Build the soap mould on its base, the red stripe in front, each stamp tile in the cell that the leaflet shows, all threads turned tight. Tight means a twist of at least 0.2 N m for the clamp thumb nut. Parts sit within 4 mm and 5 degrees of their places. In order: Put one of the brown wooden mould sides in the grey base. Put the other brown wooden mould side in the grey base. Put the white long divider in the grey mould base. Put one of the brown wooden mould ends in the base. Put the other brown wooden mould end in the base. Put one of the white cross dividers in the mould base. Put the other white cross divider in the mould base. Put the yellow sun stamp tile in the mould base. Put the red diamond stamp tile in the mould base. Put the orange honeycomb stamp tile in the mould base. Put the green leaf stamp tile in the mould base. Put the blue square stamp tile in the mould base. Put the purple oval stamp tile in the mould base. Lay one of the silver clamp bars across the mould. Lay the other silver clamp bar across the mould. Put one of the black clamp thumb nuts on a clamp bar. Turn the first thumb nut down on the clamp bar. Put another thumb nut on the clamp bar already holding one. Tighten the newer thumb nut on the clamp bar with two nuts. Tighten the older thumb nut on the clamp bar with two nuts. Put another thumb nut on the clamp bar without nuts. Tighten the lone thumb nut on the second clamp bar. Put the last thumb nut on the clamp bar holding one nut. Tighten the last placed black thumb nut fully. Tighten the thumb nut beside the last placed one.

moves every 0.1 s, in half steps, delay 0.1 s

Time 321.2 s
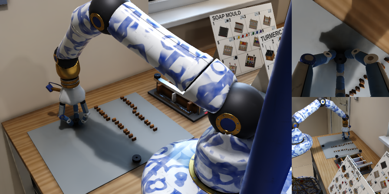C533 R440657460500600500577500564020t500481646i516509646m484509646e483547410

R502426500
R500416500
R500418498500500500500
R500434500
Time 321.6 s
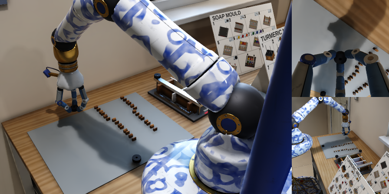C533 R440642460500600500577500564020t500481646i516509646m484509646e486539407

R500454500
R500476500
R500492500
hold
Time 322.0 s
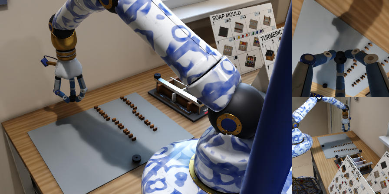C533 R440633460499600500577500564020t500481646i516509646m484509646e488534405

hold
hold
B497495500
B492486500
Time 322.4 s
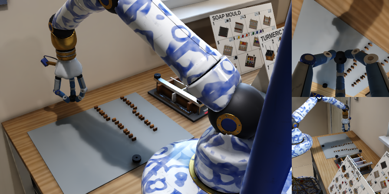C533 R440633460500600500577500564020t500481646i516509646m484509646e488534405

B486476500
B482469500
B479463500
B476459500
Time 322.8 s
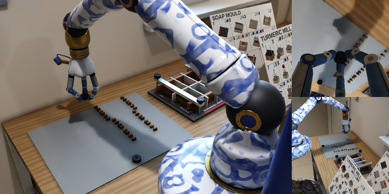C533 R452633463500600500577500564020t500481646i516509646m484509646e498534408

Rt500512494i487491493m514493493 B475458500
B477460500
B480465500
R498500500 B483471500
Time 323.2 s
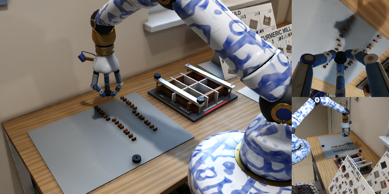C533 R471633469499600500577500564020t500482646i517509646m485509646e517534414

Rt500508496i491494495m509495495 B487479499
B493489500
B498493500
Rm509494496 B500487500
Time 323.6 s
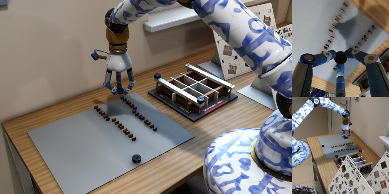C533 R479633472499600500577500564021t500482646i517509646m484510646e527534417

B500476500
B500465500
B500456500
B499449500
